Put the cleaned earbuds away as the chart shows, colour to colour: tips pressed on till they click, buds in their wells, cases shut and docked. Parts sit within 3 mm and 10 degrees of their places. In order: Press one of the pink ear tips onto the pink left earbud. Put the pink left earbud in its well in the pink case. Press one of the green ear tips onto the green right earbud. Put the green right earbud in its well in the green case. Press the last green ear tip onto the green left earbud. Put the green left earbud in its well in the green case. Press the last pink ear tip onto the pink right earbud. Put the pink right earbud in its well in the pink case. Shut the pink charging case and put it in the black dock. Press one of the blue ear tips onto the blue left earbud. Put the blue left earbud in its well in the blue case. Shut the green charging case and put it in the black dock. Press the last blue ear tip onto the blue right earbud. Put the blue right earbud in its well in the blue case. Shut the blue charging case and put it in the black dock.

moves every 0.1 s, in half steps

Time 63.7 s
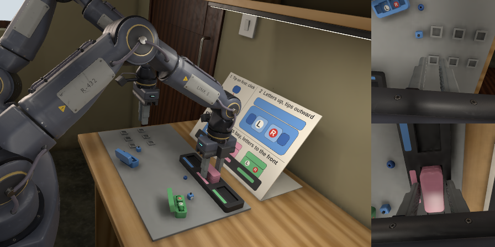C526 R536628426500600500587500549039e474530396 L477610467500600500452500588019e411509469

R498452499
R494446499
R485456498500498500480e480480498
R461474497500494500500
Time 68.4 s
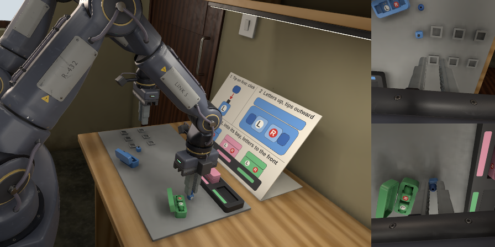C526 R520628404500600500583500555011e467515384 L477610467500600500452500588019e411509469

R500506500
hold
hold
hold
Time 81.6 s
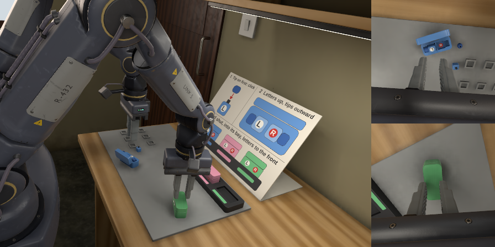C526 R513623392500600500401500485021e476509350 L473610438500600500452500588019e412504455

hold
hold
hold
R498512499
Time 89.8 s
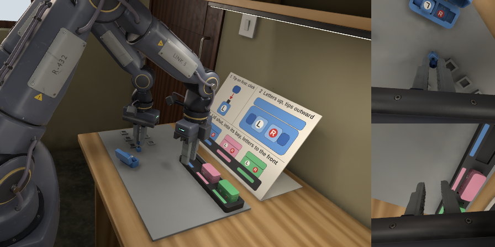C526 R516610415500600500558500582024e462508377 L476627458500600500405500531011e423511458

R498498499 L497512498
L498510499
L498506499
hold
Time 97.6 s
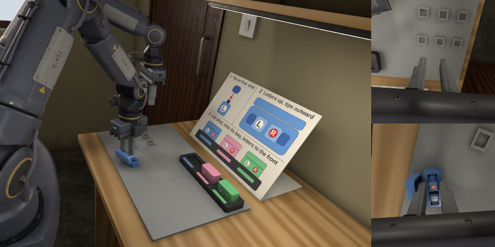C526 R470628441500600500563500578019e445511394 L480596479500600500452500588020e407511476

R501480498
R499456497
R497448496
R499456493
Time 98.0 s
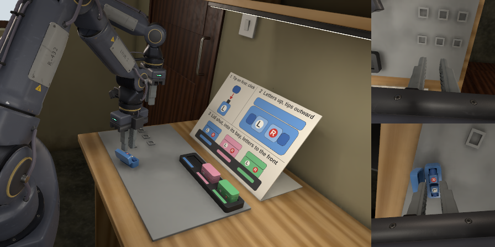C526 R470620440500600500563500578019e444508390 L480596479500600500452500588020e407511476

R504474484
R508488473
R508498470
R507498474
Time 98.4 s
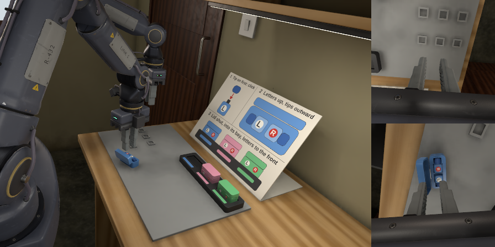C526 R471618436500600500563500578019e444506386 L480596479500600500452500588020e407511476

R504500484
hold
hold
hold
R472500484
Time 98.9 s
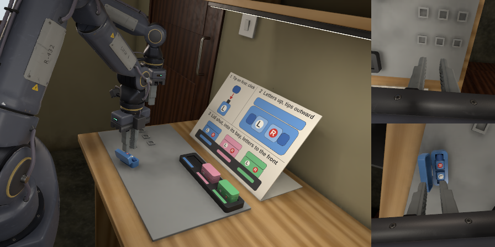C526 R472618435500600500563500578019e444505385 L480596479500600500452500588020e407511476

R448504471
R444508465501500498500
R465512469
R484518480
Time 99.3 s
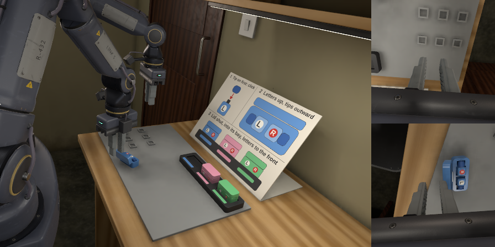C526 R462620429500600500563500578019e440503382 L480596479500600500452500588020e407511476

R497522494
R506514506
R512500516
R514492519
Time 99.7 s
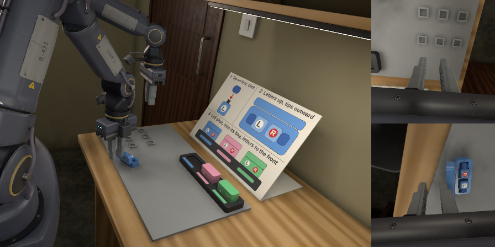C526 R463623430500600500563500578019e441504384 L480596479500600500452500588020e407511476

R516492520
R517496519
R517502519
R515508518
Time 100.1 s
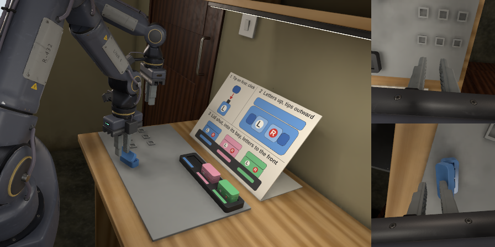C526 R467622434500600500563500578019e442506386 L480596479500600500452500588020e407511476

R512512516
R509514512
R509512509
R505498507
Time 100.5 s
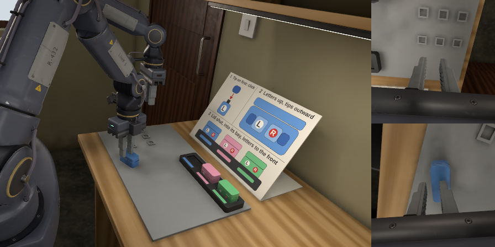C526 R469625437500600500563500578019e444509390 L480596479500600500452500588020e407511476

R504486505500500500520
R505484507
R509492509
R507498508
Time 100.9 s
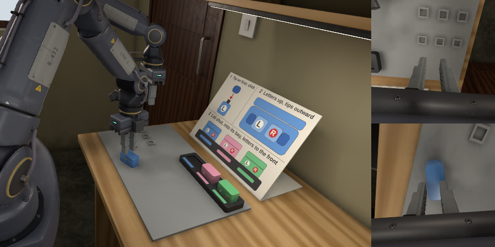C526 R471623439500600500563500578027e444509390 L480596479500600500452500588020e407511476

hold
hold
hold
R499498497
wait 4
R499498497
hold
hold
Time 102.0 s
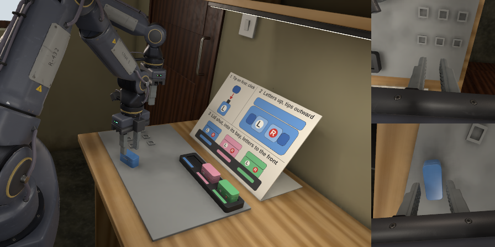C526 R471623439500600500563500578039e444509390 L480596479500600500452500588020e407511476

R501514498
R501528498
R499534497
R499530497
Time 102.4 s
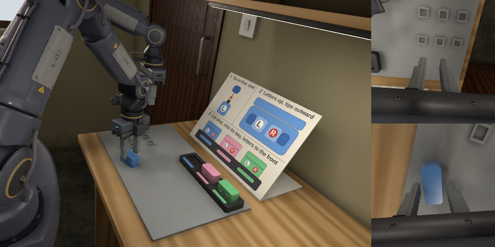C526 R471627439500600500563500577039e446511393 L480596479500600500452500588020e407511476

R499520497
R499512497502500501492
R499506497
hold
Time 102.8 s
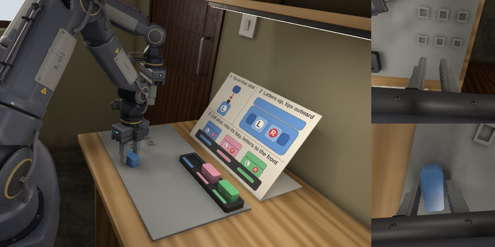C526 R471631439500600500563500578039e447512394 L480596479500600500452500588020e407511476

hold
hold
R498498499500500500492
hold
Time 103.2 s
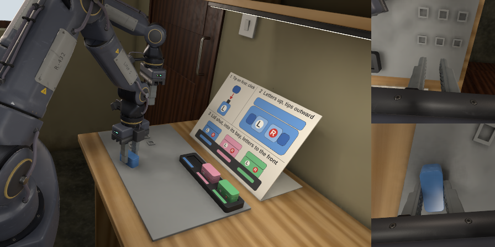C526 R471631439499600500563500578030e447512394 L480596479500600500452500588020e407511476

hold
R503494499501498498500
R513474501501482498492
R526452503500460500500
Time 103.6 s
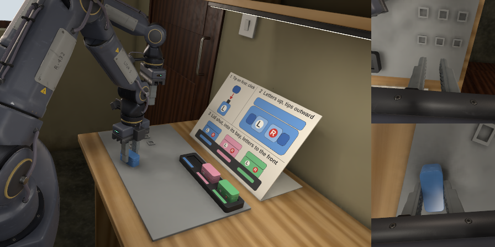C526 R472629439500600500559499580029e447512393 L480596479500600500452500588020e407511476

R544444506500430500500
R561452509500404500500
R573470508500388500500
R575488509500384500500
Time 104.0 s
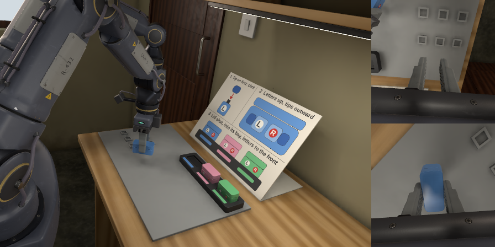C526 R484620441500600500502500600029e458511386 L480596479500600500452500588020e407511476

R574498511500384500500
R576498512500382500500
R574498511500384500500
R572498510501386498500
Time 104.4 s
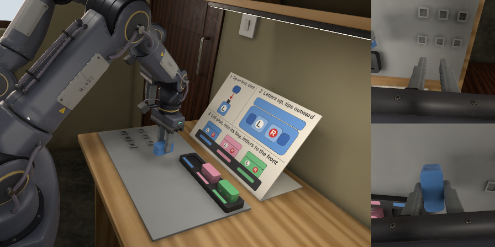C526 R499620444499600500428500569029e472518384 L480596479500600500452500588020e407511476

R572500510501386498500
R574500511500384500500
R574500511500384500500
R569500511500392500500
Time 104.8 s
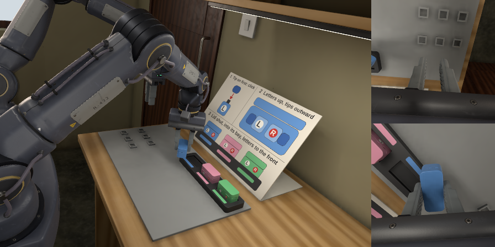C526 R515620446499600499400499495029e484528382 L481596479500600500452500588020e407511475

R555506508501414498500
R537512504501440498500
R518510501501468498500
hold
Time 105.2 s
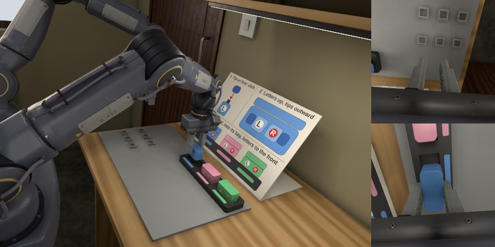C526 R523622447500600500413500452029e489535383 L481596479500600500452500588020e407511475

hold
hold
R503506490
R507514483
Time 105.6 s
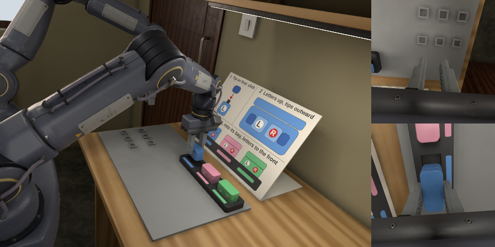C526 R524622447500600500413500451029e489535382 L480596479500600500452500588020e407511475

R506516485
R502512492
R499510497
R498510499
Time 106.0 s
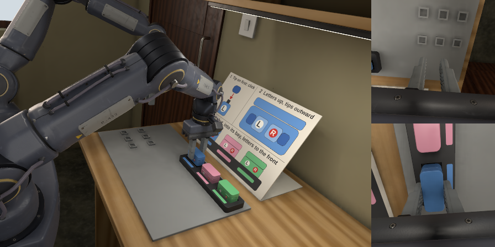C526 R525625445500600500413500451029e490536381 L480596479500600500452500588020e407511475

R498512499
R498510499
R499506497
hold
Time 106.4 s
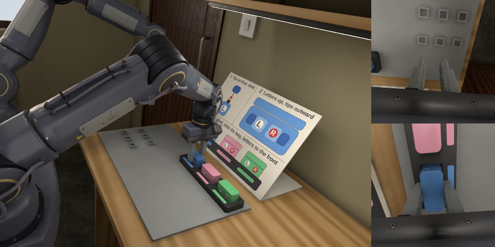C526 R525628445500600500413500451029e491537382 L480596479500600500452500588020e407511475

hold
R498498499
R498498499500500500510
hold
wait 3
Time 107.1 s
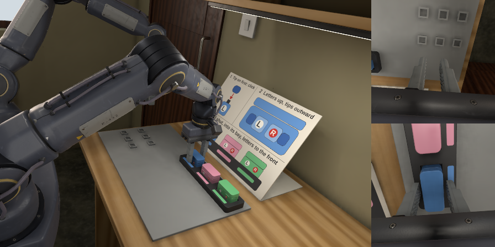C526 R525628445500600500413500451039e491537382 L480596479500600500452500588020e407511475

hold
R498496499
R498476499
R496448495
R484410484
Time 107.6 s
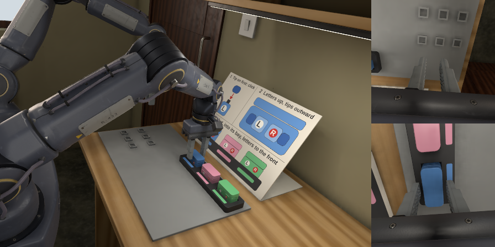C526 R525623445500600500413500451039e490535381 L481596479500600500452500588020e407511475

R467388465502500501520
R442400440
R422438418
R413472406
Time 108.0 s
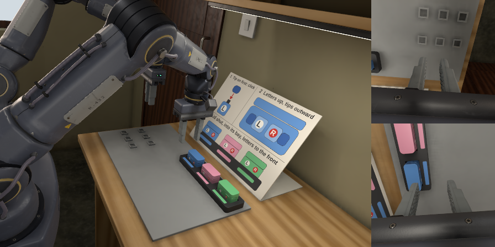C526 R514605434500600501413501451050e482518367 L480596479500600500452500588020e407511475

R413490406
R431500427
R452500451
R475500475
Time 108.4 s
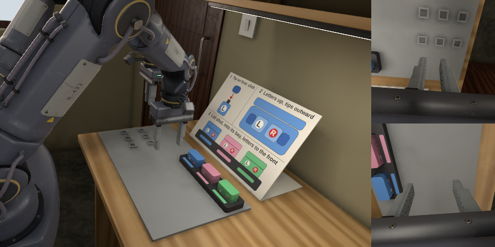C526 R500603420500600501413501451059e474509354 L480596479500600500452500588020e407511476

R490500490
R497500498
hold
hold
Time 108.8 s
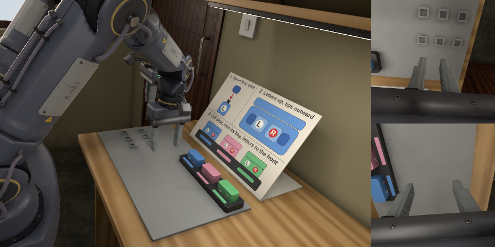C526 R499604418500600500413500451059e473508353 L481596479500600500452500588020e407511476

hold
hold
hold
hold
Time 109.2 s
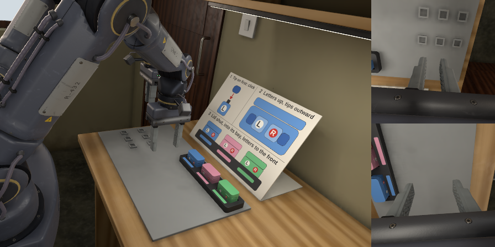C526 R499603418500600500413500451059e473508353 L480596479500600500452500588020e407511476

hold
hold
hold
hold
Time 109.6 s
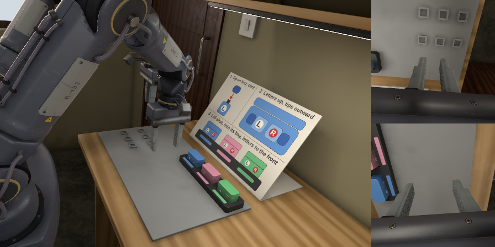C526 R499603418500600500413500451059e473508353 L480596479500600500452500588020e407511476

done
